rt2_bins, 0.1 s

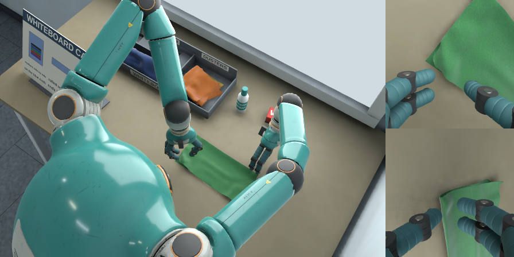R 496 -75 42, -54 -17 -82, -81 -18 56, 16, tips 0 -17 146, 12 16 147, -12 16 147. L 325 96 70, 6 -8 -99, 79 -61 10, 30, tips 0 24 145, 12 -23 146, -12 -24 146. Base. Camera -79 -410 1264, 34 40 -85, 79 -62 3

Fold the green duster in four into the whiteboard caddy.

0 128 127 134 127 118 120 223 128 128 128 128 128 128 128 128 128 130 127 130 130 129 124 184 128 128 128 128 128 128 128 128 128 128 128 128
